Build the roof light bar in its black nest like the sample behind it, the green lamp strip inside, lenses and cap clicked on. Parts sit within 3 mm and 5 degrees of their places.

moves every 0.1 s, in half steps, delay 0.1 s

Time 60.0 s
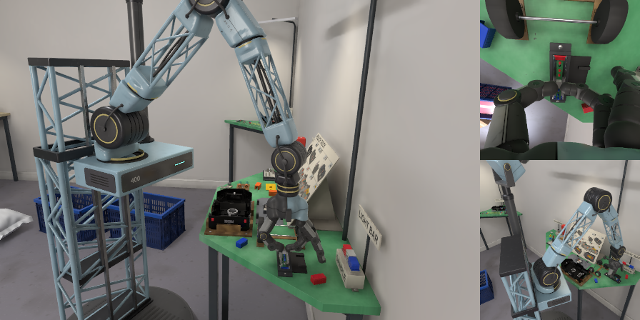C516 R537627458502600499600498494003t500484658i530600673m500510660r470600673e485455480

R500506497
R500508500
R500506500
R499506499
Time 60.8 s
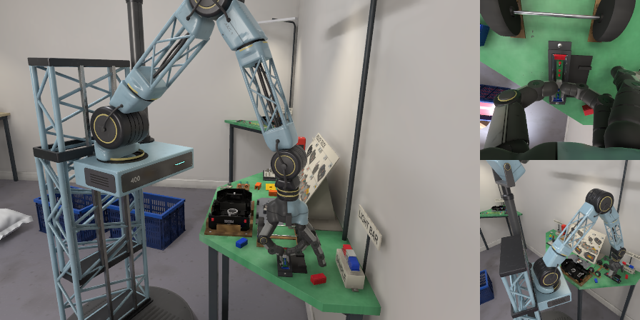C516 R537629457502600499600498494003t500484658i530600673m500510660r470600673e486457478

hold
R500504500
hold
hold
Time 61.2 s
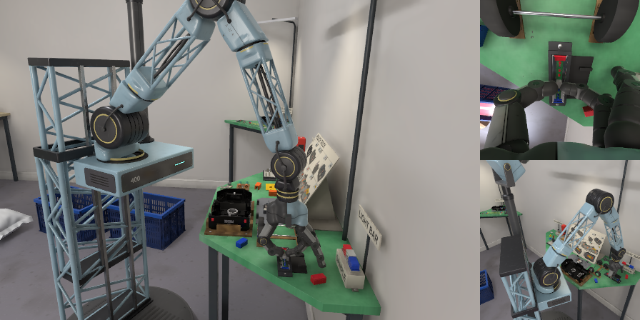C516 R537630457502600499600498494003t500484658i530600673m500511660r470600673e487458478

Rt500502499m500496498
Rt500501499m500499499
Rt500499500m500501500
hold
Rt500498500m500501500
Rt500498500m500502500
Rt500496500i500502499m500504500r500502499
Ri500512493m500506500r500512493
Rt500498500i500515491r500515491
Ri500515491r500515491
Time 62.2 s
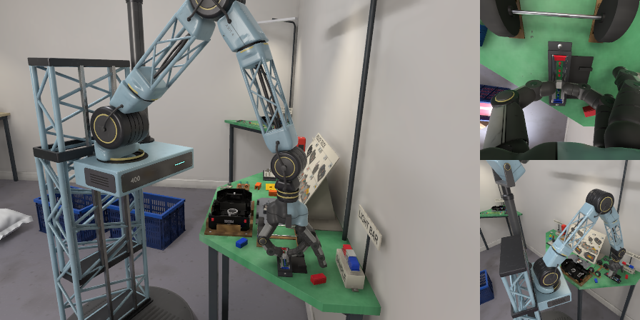C516 R537630457502600499600498494011t500481658i530605670m500515660r470605670e487458478

Ri500512492r500512492
R500494500i500510493r500510493
R499486499i500508494r500508494
R499474499
